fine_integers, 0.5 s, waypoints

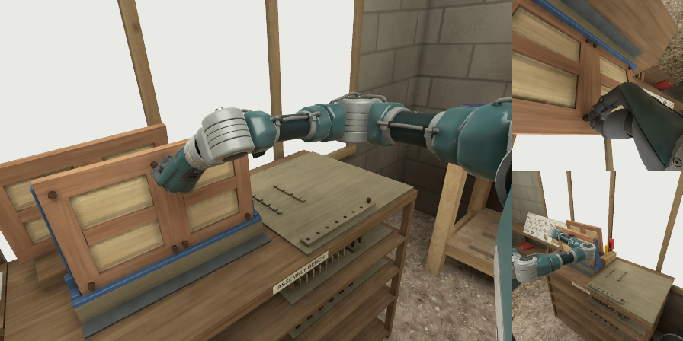R 669 -71 324, 96 -27 4, 15 38 -91, 0, tips 15 43 124, 24 52 125, 6 52 125, -10 41 61, -21 41 55. Base. Camera 174 297 567, 53 -73 -43, -83 -55 -8
66921,-7121,32418,-6950,14874,-11186,0,1492,4343,12408,2403,5199,12483,608,5161,12508,-964,4115,6053,-2146,4053,5491,0,0,0

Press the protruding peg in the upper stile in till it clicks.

68192,-7981,32394,-6952,14874,-11191,29,1497,4789,12325,2361,5123,12512,596,4979,12421,-971,4131,6048,-2119,4059,5492,-38,10,4
